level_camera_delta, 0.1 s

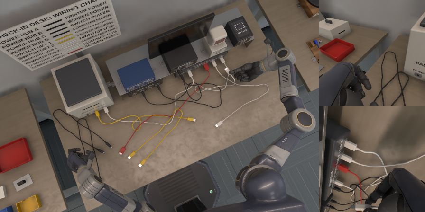R 343 1117 377, -98 6 -19, 6 100 -1, 0, tips 13 32 125, 17 49 125, 6 45 63, -10 43 56, -22 42 51. L -332 1122 17, 10 88 46, 98 0 -22, 13, tips 17 -27 107, 17 -67 108, 7 -43 74, -10 -40 66, -22 -39 59. Base. Camera 1996, 0 98 19, 100 0 0

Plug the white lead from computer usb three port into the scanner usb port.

R482498527494524508500t509539482i507466479m500500500r500500500l501499501 L500500500500500500501t500500500i499499500m500500500r500500500l500501500 B500500500
